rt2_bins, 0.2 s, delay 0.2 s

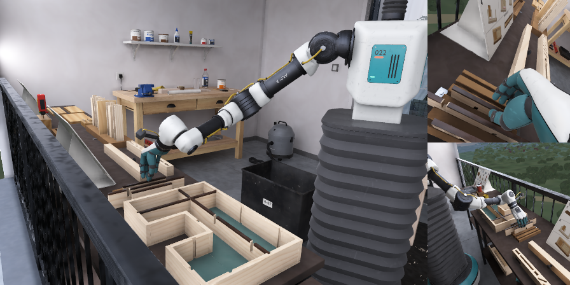R 292 -706 83, 15 -8 -98, -48 -88 0, 17, tips 15 31 124, 21 63 126, 4 63 125, -13 63 121, -27 65 109. Base. Camera 1127 -64 509, -87 -40 -28, -43 90 3

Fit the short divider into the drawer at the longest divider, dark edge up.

0 128 128 123 128 128 128 209 128 128 128 128 128 128 128 128 128 128 128 128 128 128 128 128 128 128
